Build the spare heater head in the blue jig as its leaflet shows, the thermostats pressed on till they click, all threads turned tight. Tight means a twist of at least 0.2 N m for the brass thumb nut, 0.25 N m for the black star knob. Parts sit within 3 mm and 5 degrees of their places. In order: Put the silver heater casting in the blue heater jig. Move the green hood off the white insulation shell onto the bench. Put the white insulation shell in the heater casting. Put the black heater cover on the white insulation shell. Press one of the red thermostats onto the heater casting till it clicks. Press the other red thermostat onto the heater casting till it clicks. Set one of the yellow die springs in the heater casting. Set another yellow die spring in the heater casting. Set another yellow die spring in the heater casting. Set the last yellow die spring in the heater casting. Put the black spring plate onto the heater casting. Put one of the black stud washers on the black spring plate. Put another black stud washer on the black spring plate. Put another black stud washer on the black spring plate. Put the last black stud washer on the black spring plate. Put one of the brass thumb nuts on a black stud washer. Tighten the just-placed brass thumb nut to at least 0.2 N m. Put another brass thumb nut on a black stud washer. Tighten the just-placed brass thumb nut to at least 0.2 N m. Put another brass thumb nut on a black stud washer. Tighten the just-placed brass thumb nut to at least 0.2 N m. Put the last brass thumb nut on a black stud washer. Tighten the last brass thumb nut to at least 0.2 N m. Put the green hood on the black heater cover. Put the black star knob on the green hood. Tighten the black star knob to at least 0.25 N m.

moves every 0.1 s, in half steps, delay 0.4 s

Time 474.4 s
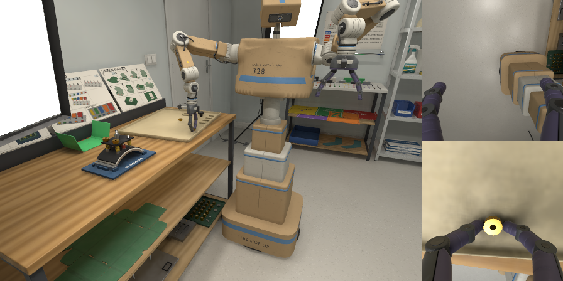C523 R472616580500600500529500596023t500481646i500521647e456501608 L623551485500600500410500543126t500575646i500426647e666471518

Rt500513495i500480492
R502494501t500513495i500480492
R502480504
R502462504
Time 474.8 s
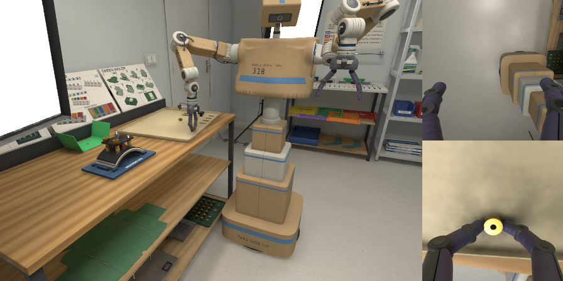C523 R472617580500600500529500596020t500482646i500519646e456501608 L623551485500600500410500543126t500575646i500426647e666471518

R502434504
R500414503
R499400502e510446540
R499396502
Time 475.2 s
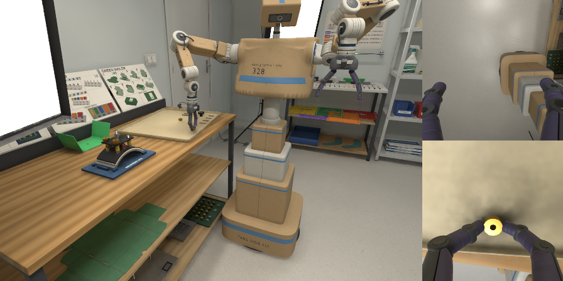C523 R472612580500600500529500596020t500482646i500519646e456499610 L623551485500600500410500543126t500575646i500426647e666471518

R489396502
R473402502
R452414501
R432428501
